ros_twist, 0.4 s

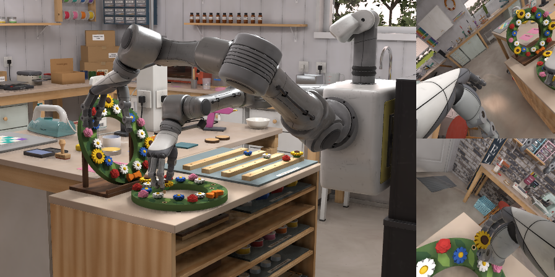R 549 245 945, 0 0 -100, -11 99 0, 38, tips 14 24 134, 26 79 135, 7 78 135, -11 47 60. L 523 498 1152, 0 0 -100, -100 0 0, 104, tips 9 10 133, 25 -112 135, 6 -113 135, -11 -113 131. Base. Camera -546 1704 1421, 53 -82 -19, -84 -54 1

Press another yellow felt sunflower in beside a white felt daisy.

right_twist: {linear: {x: 0.002, y: -0.005, z: -0.062}, angular: {x: 0.00, y: 0.00, z: 0.00}}
right_gripper: {position: 0.023}
right_thumb: {thumb_x: 0.000, thumb_y: 0.000, thumb_z: 0.000}
right_index: {index_x: 0.000, index_y: 0.000, index_z: 0.000}
right_middle: {middle_x: 0.000, middle_y: 0.000, middle_z: 0.000}
right_ring: {ring_x: 0.000, ring_y: 0.000, ring_z: 0.000}
left_twist: {linear: {x: 0.000, y: 0.000, z: 0.000}, angular: {x: 0.00, y: 0.00, z: 0.00}}
left_gripper: {position: 0.104}
left_thumb: {thumb_x: 0.000, thumb_y: 0.000, thumb_z: 0.000}
left_index: {index_x: 0.000, index_y: 0.000, index_z: 0.000}
left_middle: {middle_x: 0.000, middle_y: 0.000, middle_z: 0.000}
left_ring: {ring_x: 0.000, ring_y: 0.000, ring_z: 0.000}
cmd_vel: {linear: {x: 0.000, y: 0.000}, angular: {z: 0.000}}
